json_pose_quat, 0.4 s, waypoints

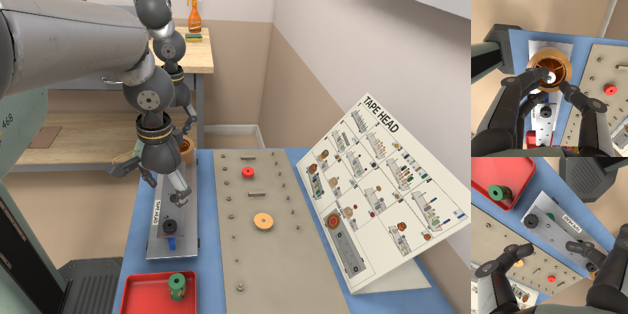R 407 -121 146, 1 0 -100, -71 71 -1, 47, tips 0 -33 129, 23 103 129, 0 32 130, -23 102 130. L 419 151 123, 0 -1 -100, 100 0 0, 30, tips 0 25 145, 23 -10 147, 0 -23 147, -23 -10 146. Base. Camera 476 -539 583, 14 77 -63, 99 -12 7
{"right": {"position": [0.407, -0.121, 0.146], "rotation": [0.003, -0.382, 0.924, -0.003], "gripper": 0.047, "thumb": [0.000, -0.033, 0.129], "index": [0.023, 0.103, 0.129], "middle": [0.000, 0.032, 0.130], "ring": [-0.023, 0.102, 0.130]}, "left": {"position": [0.419, 0.151, 0.123], "rotation": [0.005, 0.706, 0.708, -0.002], "gripper": 0.030, "thumb": [0.000, 0.025, 0.145], "index": [0.023, -0.010, 0.147], "middle": [0.000, -0.023, 0.147], "ring": [-0.023, -0.010, 0.146]}, "base": [0.000, 0.000, 0.000]}

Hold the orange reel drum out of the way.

{"right": {"index": [0.023, 0.104, 0.128], "middle": [0.000, 0.032, 0.131], "ring": [-0.023, 0.103, 0.129]}, "left": {"position": [0.418, 0.149, 0.077], "rotation": [-0.015, 0.706, 0.708, -0.018], "thumb": [0.000, 0.024, 0.145], "index": [0.023, -0.011, 0.147], "ring": [-0.023, -0.009, 0.146]}}
